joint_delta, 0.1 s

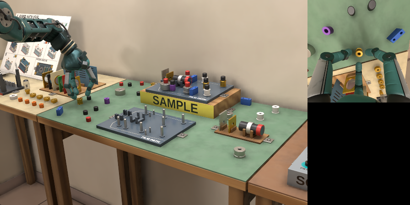R joints -14 26 54 -40 -68 -101, 541 45 42, 0 0 -100, -59 81 0, 40, tips 0 -28 153, 24 14 152, -24 14 152. Torso joints 811. Base. Camera -397 -944 480, 77 54 -35, 56 -83 -6

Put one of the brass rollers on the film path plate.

R498508470494515518494t500504500i498499500m504498500
